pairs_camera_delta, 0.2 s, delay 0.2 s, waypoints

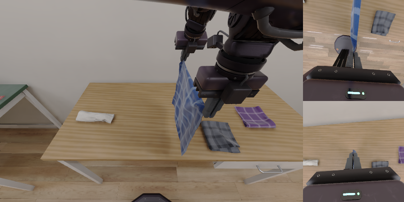R 148 -199 526, 0 34 94, 100 -1 1, 2. L 150 29 297, 0 70 71, 100 -1 1, 3. Base. Head 0 45. Camera 1444, 0 -70 -71

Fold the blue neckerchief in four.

R: position x=+1 y=+0 z=+1 rotation rx=+0.0 ry=+0.4 rz=+0.3 grip=+1 | L: position x=-1 y=+0 z=+0 rotation rx=-0.1 ry=+0.5 rz=+0.3 grip=+1 | base forward=+0 left=+0 turn_left=+0.0 | head pan=+0.1 tilt=+0.0
